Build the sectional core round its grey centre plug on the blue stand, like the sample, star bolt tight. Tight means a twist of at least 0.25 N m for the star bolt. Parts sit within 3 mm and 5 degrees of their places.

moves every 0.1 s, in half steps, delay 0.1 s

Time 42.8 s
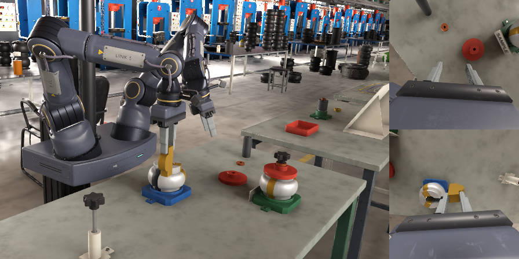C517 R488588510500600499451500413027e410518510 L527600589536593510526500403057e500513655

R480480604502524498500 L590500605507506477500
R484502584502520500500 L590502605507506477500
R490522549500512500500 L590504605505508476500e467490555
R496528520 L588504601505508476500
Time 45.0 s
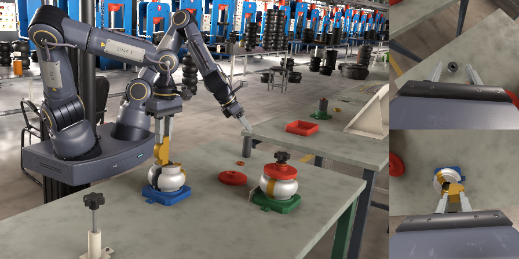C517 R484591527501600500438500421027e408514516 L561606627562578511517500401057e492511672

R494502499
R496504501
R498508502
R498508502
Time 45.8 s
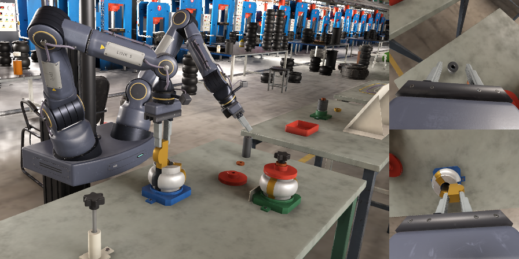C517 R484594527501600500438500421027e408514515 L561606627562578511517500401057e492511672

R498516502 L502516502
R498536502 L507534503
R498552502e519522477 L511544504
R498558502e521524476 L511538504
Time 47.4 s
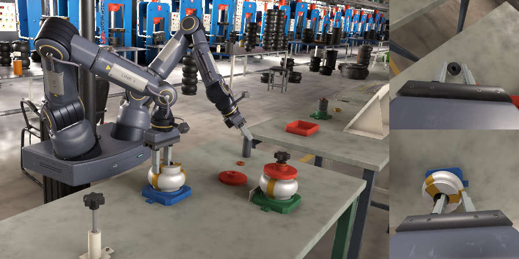C517 R483614527501600500439500421036e415521509 L564616628562578511517500401034e500516670

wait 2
R495470495498504498500 L487476485500508500500
R487442485495508493519 L474452464500516500500
R464432454485520485500 L451438436498528498500
R440442423476530477500 L433444416498536498500
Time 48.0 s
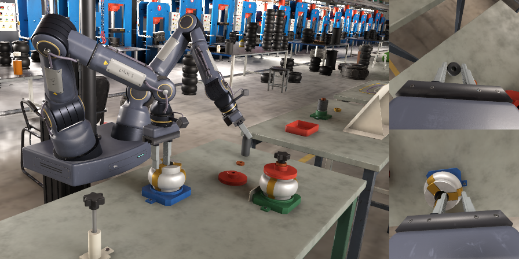C517 R482607524504600497435501424036e406515514 L561611623562578506509500400034e494512670

R425448404470538474500 L423450402500542498500
R422452399468538473500 L424454400500542498500e482490497
R421454395466538477500 L424458400500542500500
R419456394463538479500 L420460399500544500500
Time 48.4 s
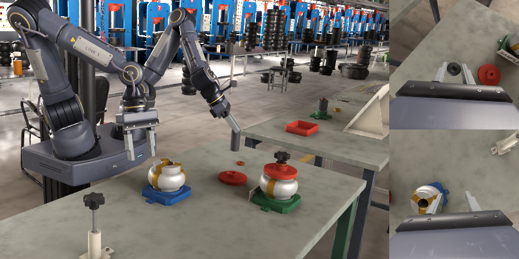C517 R469598507517596477419500441055e390506529 L547602605562578489483500401034e489509670

R423462405465536483500 L420460399498544500500
R431468417470532488500 L420460399498542500500
R447482437477524491500 L420460399498542500500
R464494456485514495500 L418462398500544500500
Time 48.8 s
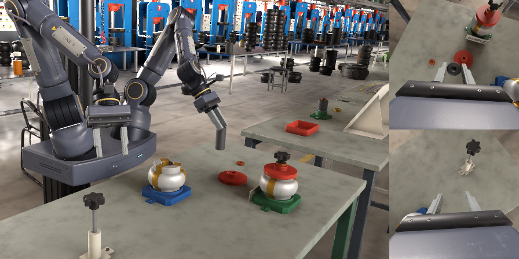C517 R453590486520584450407500464055e381501546 L531594584555578471453500412034e489508667

R480500480492506498500 L418464400500544500500
L417464402498542500500e534514460
R498498502 L417466402498542498500
L417468402498542500500
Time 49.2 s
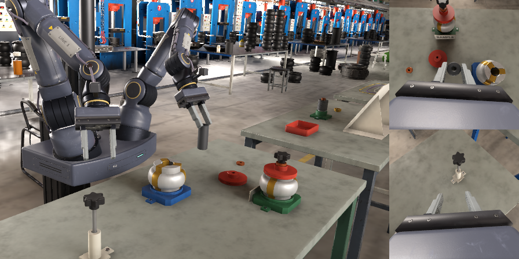C517 R448589480518580443405500470055e381501548 L514587562543578455428500431034e494510659

L417474402498542500500
L417478404498542500500
L425492416500538500500
L443508438500528500500
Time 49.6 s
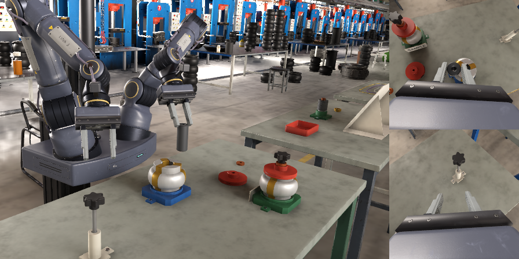C517 R449589480518580443405500470055e381501548 L494582538525578443409500460034e503516641

L466522465498516500500
L488526489498506500500
L497518504
hold
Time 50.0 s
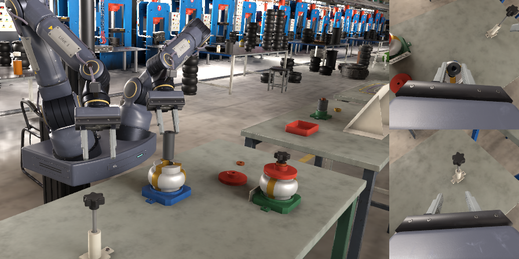C517 R449589480518580443405500470055e381501548 L488587531519578440405500469034e504518635

hold
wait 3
L501496504
hold
hold
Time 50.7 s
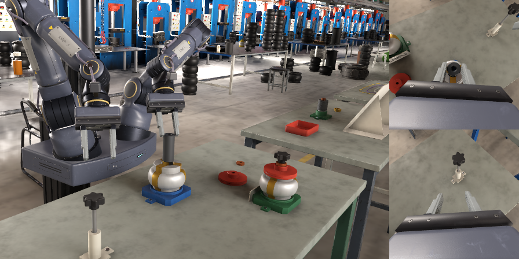C517 R449589480518580443405500470055e381501548 L489588531519578440405500469034e504518635

hold
L497500504e506506499
L495506505
L497514504
L497522504
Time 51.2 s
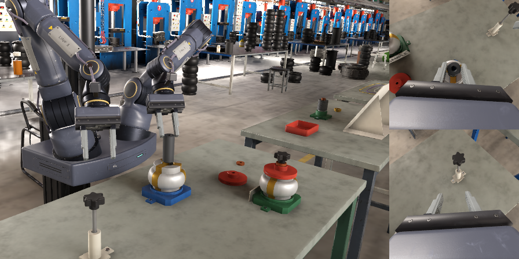C517 R449589480518580443405500470055e381501548 L488589531519578440405500469034e505519635

L498536502
L499550504
L499560504
L499556504
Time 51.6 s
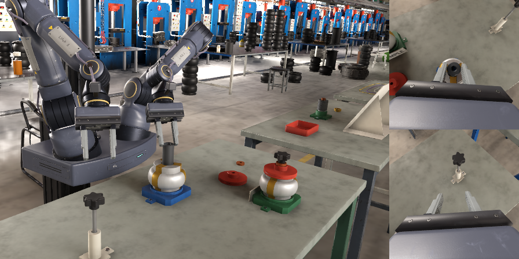C517 R449589480518580443405500470055e381501548 L488597531519578440405500469034e506521632

L497544504
L499528504
L497514504
L499506504500500500510
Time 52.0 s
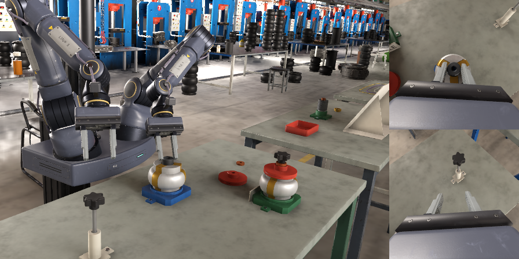C517 R449589480518580443405500470055e381501548 L488608531519578440405500469034e508524627

L500500502500500500506
hold
hold
L497496504
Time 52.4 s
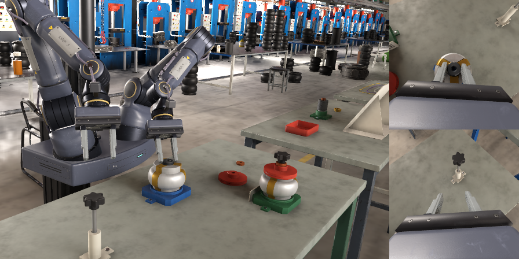C517 R449589480518580443405500470055e381501548 L488609531519578441405500469034e508524627

hold
hold
hold
hold
hold
